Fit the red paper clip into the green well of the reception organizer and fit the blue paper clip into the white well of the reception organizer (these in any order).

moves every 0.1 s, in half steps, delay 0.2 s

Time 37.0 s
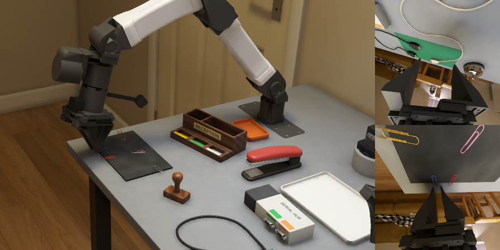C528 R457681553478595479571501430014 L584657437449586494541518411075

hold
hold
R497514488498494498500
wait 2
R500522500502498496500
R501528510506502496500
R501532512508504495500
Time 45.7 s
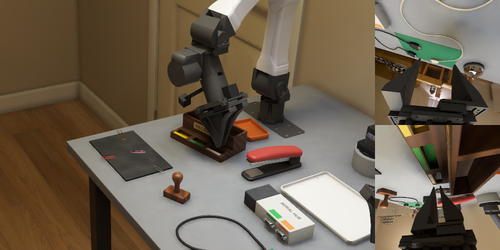C528 R527675553535583457572505569015 L584657437449586494541518411075

R367492482514616503500
R365496484516626501500
R363498482514636499500
R357498480514642499500
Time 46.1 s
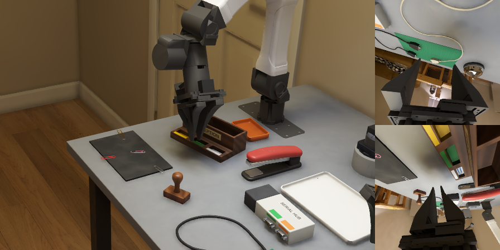C528 R511671551514586451593506537015 L584657437449586494541518411075

R363502486514644495500
R374508497519644489500
R383514504519642485500
R387518506517638485500
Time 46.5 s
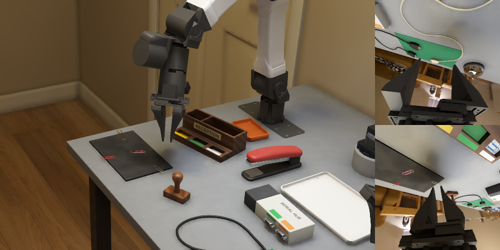C528 R494671548489590458598503481015 L584657437449586494541518411075

R397524509515628483500
R407528513513616483500
R419530514511598483500
R431532517509578485500
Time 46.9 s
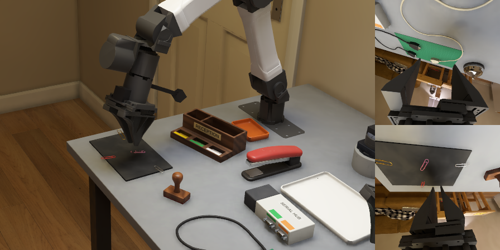C528 R478672546474592472575501434015 L584657437449586494541518411075

R445534516509554487500
R459534517509532489500
R473532516509514491500
R483526515
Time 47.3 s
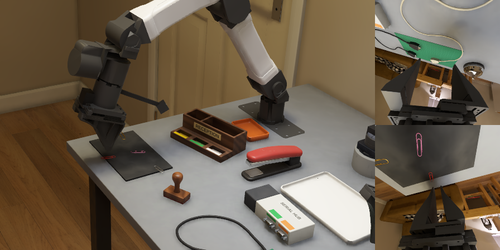C528 R463675546470594486539499408015 L584657437449586494541518411075

R491520513
hold
hold
hold
